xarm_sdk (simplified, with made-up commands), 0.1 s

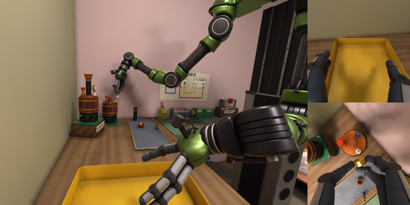R 616 -525 238, 15 -15 -98, -58 -82 4, 13, tips 0 -18 144, 12 25 147, -12 -1 142. L 565 267 149, 81 -12 -58, -16 -99 -3, 126, tips 0 75 145, 12 -74 147, -12 -74 147. Base. Camera 640 551 361, -25 -95 -18, -97 25 6
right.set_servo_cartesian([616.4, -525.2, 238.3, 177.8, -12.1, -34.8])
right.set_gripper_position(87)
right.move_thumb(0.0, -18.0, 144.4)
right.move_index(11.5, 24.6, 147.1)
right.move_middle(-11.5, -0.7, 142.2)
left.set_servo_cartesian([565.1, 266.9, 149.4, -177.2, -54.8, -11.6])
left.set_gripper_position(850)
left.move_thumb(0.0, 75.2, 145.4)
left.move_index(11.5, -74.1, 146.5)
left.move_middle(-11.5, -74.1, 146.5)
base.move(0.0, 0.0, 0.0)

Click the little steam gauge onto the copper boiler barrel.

right.set_servo_cartesian([632.9, -534.1, 230.9, 177.9, -12.5, -30.8])
right.set_gripper_position(0)
right.move_thumb(0.0, -8.9, 141.3)
right.move_index(11.5, 8.8, 142.2)
right.move_middle(-11.5, -1.1, 141.9)
left.set_servo_cartesian([565.0, 266.9, 149.5, -177.3, -54.8, -11.5])
base.move(0.1, 0.0, 0.0)
